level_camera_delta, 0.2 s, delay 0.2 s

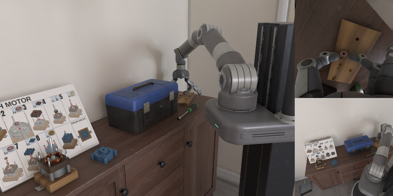R 213 522 1666, 0 100 0, 99 0 -11, 28, tips 0 -26 158, 30 124 157, 0 25 160, -30 125 157. Base. Camera 555, -1 31 95, 100 3 0

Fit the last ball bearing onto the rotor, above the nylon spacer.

R500508500500500500501t500500500i500500500m500500500r500500500 B500500500
